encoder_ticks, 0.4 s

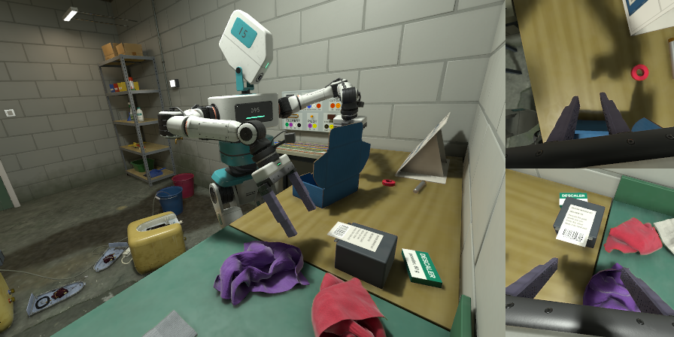R joints 94 37 -97 70 -90 54 -172, 695 -200 116, 48 24 -84, 45 -89 0, 127. L joints 119 56 -116 107 98 -96 151, 422 343 145, -6 23 -97, 97 25 0, 42. Torso joints 333. Base. Camera 1090 -554 437, -83 46 -32, 50 86 -6
3116,2465,940,2848,1028,2663,89,127,3402,2682,727,3267,3165,951,3768,42,333,0,0,2048

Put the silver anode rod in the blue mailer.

3115,2461,940,2843,1029,2663,88,127,3400,2682,727,3264,3165,952,3766,42,333,42,1,2090
